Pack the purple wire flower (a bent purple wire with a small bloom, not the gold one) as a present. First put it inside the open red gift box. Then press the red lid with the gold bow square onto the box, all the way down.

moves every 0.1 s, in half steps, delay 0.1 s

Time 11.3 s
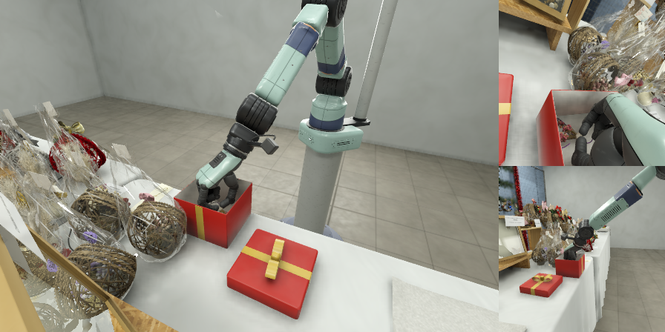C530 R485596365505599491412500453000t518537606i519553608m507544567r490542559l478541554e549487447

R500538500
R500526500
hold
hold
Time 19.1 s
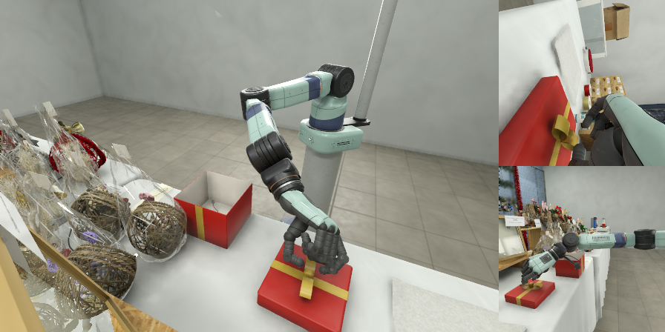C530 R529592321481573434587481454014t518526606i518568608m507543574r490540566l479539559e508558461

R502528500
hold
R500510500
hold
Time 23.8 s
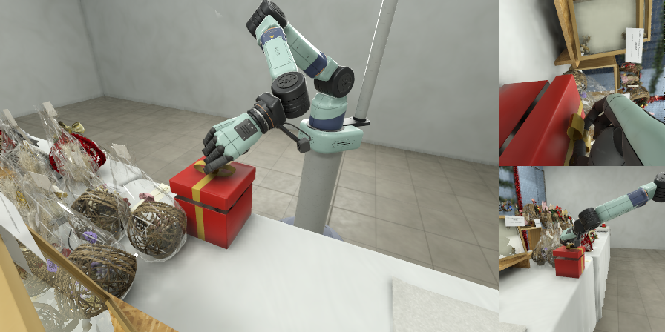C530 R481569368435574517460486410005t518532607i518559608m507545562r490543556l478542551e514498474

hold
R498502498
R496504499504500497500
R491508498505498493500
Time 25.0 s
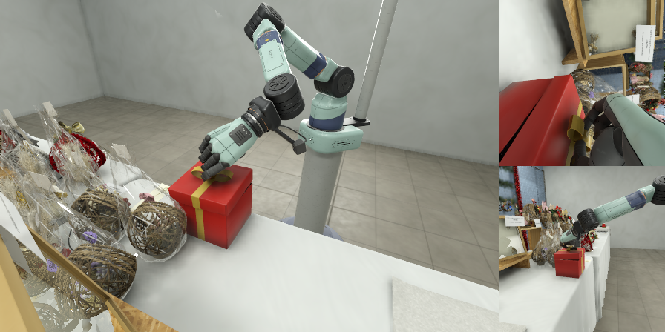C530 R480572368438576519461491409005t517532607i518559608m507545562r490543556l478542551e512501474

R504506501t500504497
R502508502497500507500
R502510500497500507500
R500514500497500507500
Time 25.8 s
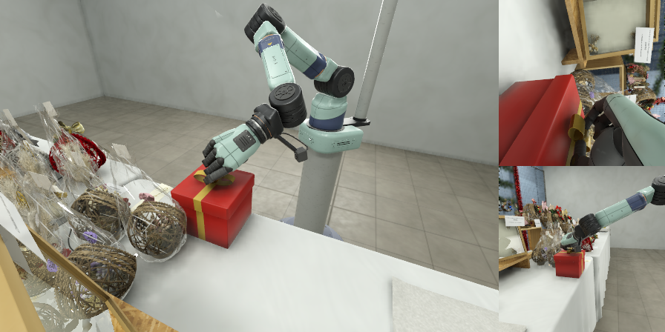C530 R480575368435574517461487409005t517533606i518560608m507545562r490543556l478542551e512502473

R500518500
R500520500
R500520500
R500520500502500500500
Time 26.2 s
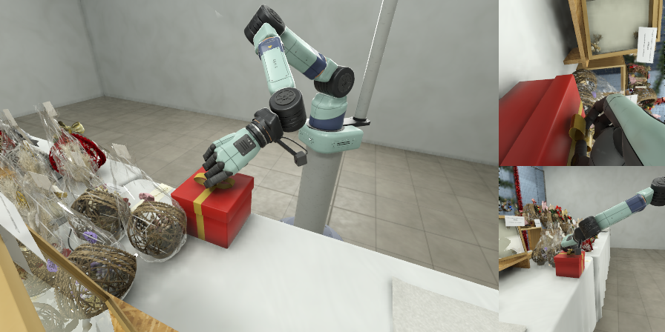C530 R480578368434573517461487409005t516533606i518560608m507545562r490543556l478542551e512503472

R500518500504500497500
R500520500506500497500
R498520502506500497500
R500520502506500499500
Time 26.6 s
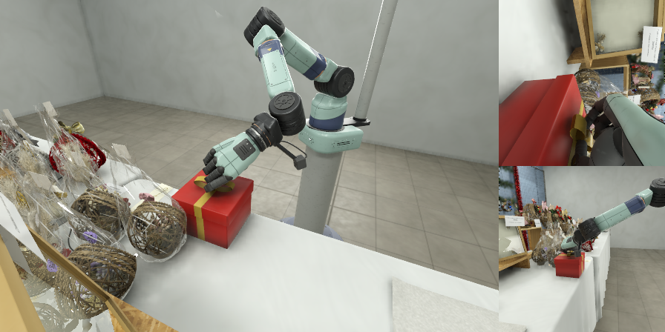C530 R480580368435574518461488409004t516533606i518560608m507545562r490543556l478542551e512504472

R500520502
R500520502t502503499
R500516502
R500510502e494510501
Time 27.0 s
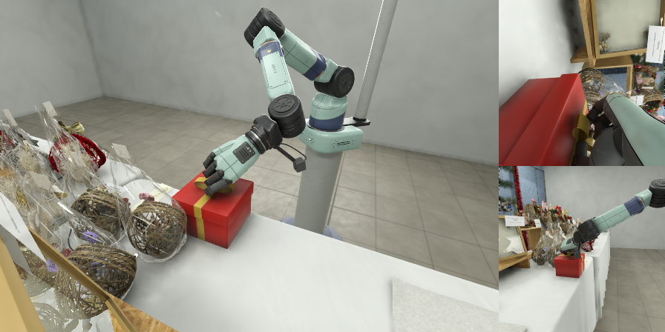C530 R480581368435573520461490408004t516533605i518560608m507545562r490543556l478542551e512504471

R500506500
R500502500500500498500
R500500500
hold
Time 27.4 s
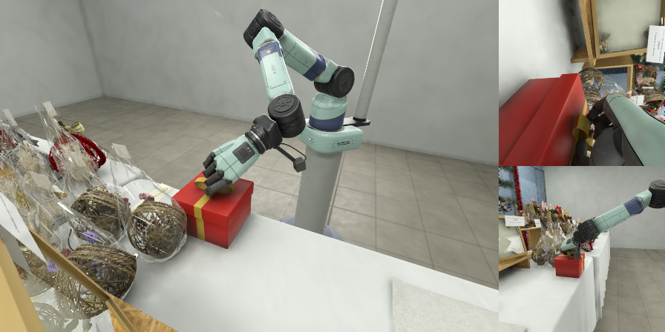C530 R480581368436574520461491408004t516533605i518560608m507545562r490543556l478542551e511505471

hold
hold
R500498500
R500494500
R500492500
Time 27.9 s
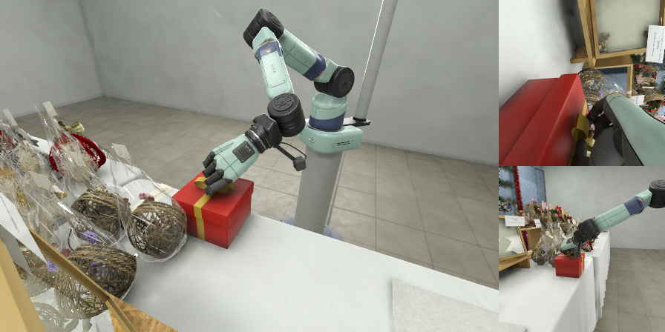C530 R480581368436574520461491408004t517533606i518560608m507545562r490543556l478542551e511505471

hold
hold
hold
R500504500
R500510500
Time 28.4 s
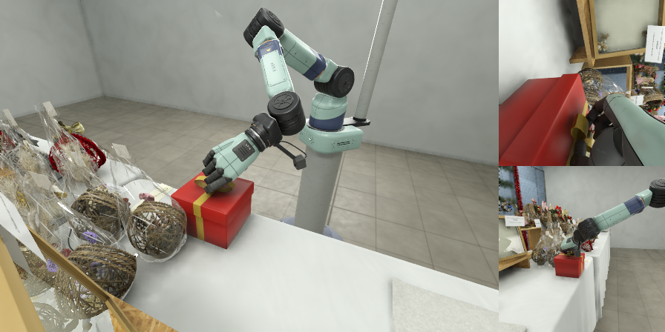C530 R480580368436574520461491408005t517533606i518560608m507545562r490543556l478542551e512504472

R500516500
R500520502
R500522502
R500522502
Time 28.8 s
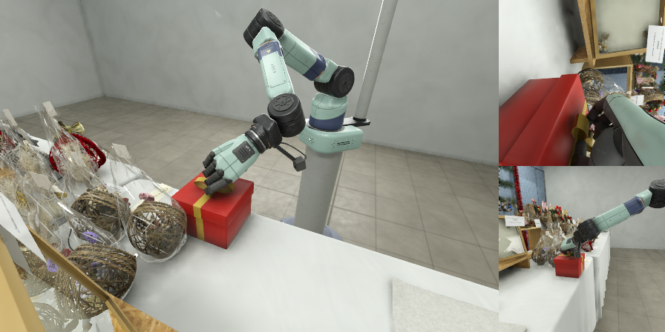C530 R480581368436574520461490409004t516533606i518560608m507545562r490543556l478542551e512505471

hold
hold
hold
R498510502
R500502502
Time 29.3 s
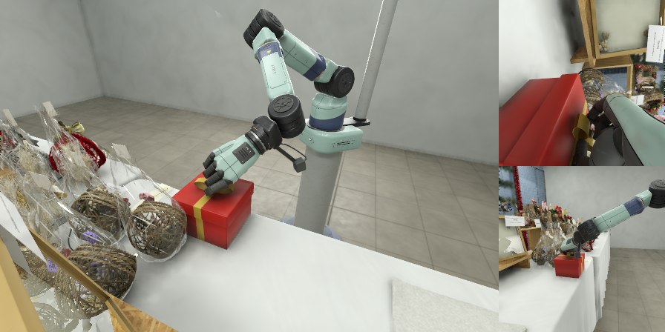C530 R480582368436574520461490409004t516533605i518561608m507545562r490543556l478542551e512505471

R500498502
R500496502
R498494500
R498492500
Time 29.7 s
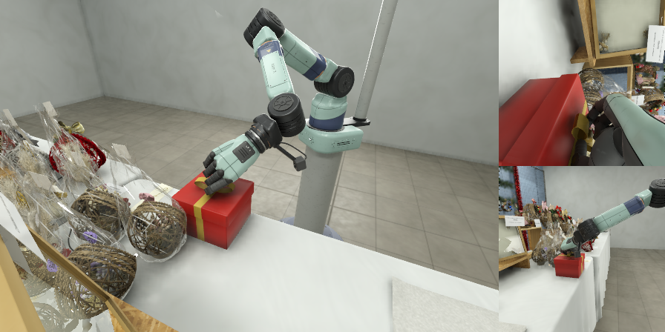C530 R480581368436574520461491409004t517533606i518560608m507545562r490543556l478542551e512504471

R498492500
R500494500
hold
Rt500504498
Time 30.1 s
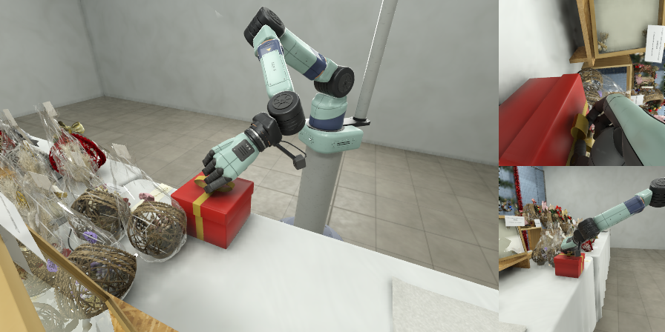C530 R480580368436574520461491408005t518533606i518560608m507545562r490543556l478542551e512504471

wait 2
R500504500
R500508500
R500510500
hold
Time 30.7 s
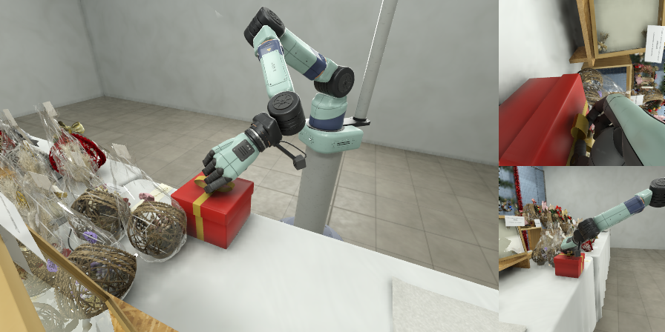C530 R480580368436574520461491408005t517533606i518560608m507545562r490543556l478542551e512504471

hold
R500502500t500503499i501495498
R500498500t500501499i500498499
R500496500t500499500i500501500
R500492500t500496500i499503500
R500478500t500494500i499505499e499494506
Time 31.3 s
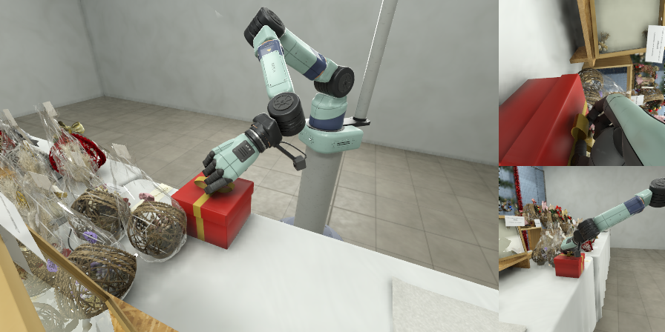C530 R480581368436574520461491408005t517533606i518560609m507545562r490543556l478542551e512504471

R502460502t499487499i498516498m500499505r500498504l500498504e502484512
R506436511t499489500i498513499m500498507l500499503e506468521
R516420521i499508500m500499508r500498507l501498506e514452532
R528410537t500498501m500499507l500500503e519438545
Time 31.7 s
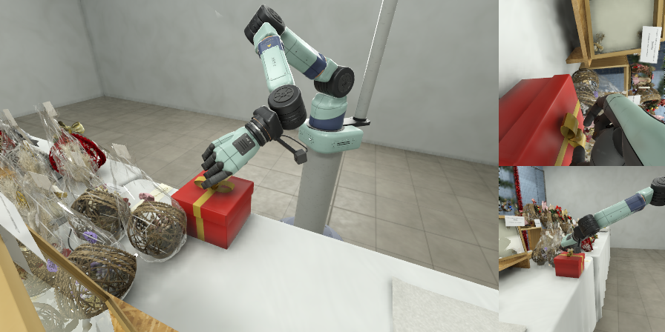C530 R481575368436574520461490408022t516522606i516573607m507544566r490542559l478541553e512502473

R536408548r500500503l500500503e523432555
R536422548r500500502l500500502e522440551
R530440539m499500501r500500502e518454541
R519466525
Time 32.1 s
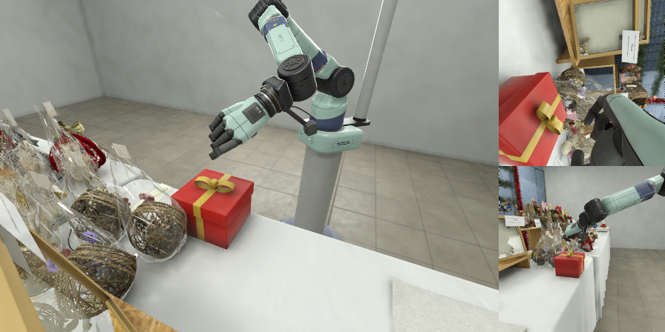C530 R485562374436574519461490408024t516519607i516575608m507543573r490541563l478540557e516491481

Rr500500502l501500501
hold
Rr500499501l500499501
Rl500499501
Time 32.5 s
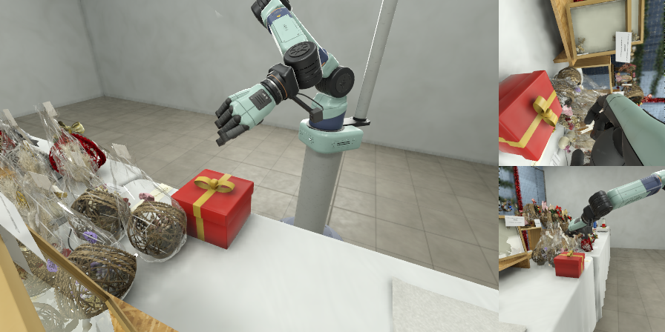C530 R488556378436574520461491408024t516520607i516575608m506543574r490541565l479540559e517488484

hold
hold
hold
hold
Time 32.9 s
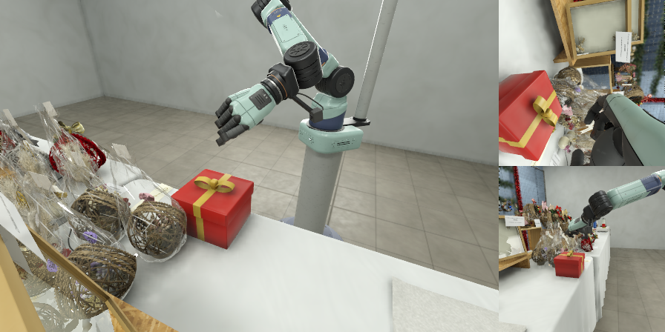C530 R488556378436574520461491408024t516520607i516575608m506543574r490540566l479539560e517488484

hold
hold
hold
hold
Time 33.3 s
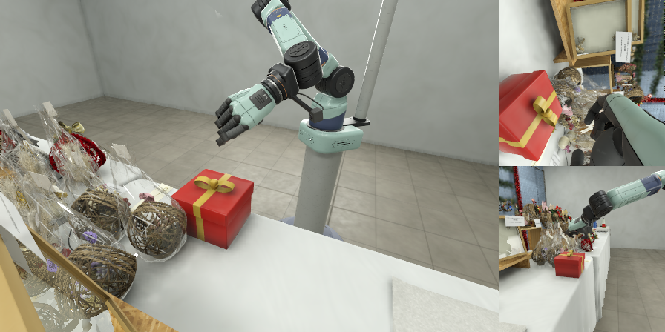C530 R488556378436574520461491408024t516520607i516575608m506543574r490540566l479539560e517488484

done
